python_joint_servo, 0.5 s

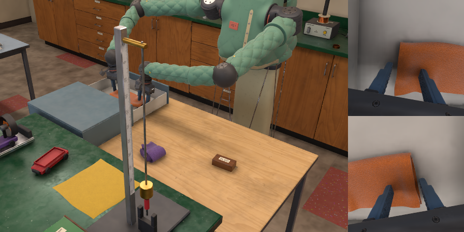R joints 50 78 -72 107 84 -68 25, 625 -539 44, 0 15 -99, 3 -99 -15, 50. L joints 75 -1 -101 88 74 -70 94, 618 -332 42, 0 -15 -99, 3 -99 15, 50. Torso joints 755. Base. Camera 1967 1014 1065, -66 -55 -51, -64 76 2
right.servo_j([0.871, 1.368, -1.254, 1.865, 1.464, -1.183, 0.432])
right.gripper.move(0.050)
left.servo_j([1.310, -0.022, -1.764, 1.537, 1.291, -1.227, 1.644])
left.gripper.move(0.050)
torso.move(0.755)
base.move(0.000, 0.000, 0.000)

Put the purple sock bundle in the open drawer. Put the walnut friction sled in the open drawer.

right.servo_j([0.978, 1.397, -1.194, 1.979, 1.408, -1.397, 0.539])
left.servo_j([1.454, -0.039, -1.710, 1.583, 1.438, -1.421, 1.671])
torso.move(0.753)
base.move(0.000, 0.000, 0.001)
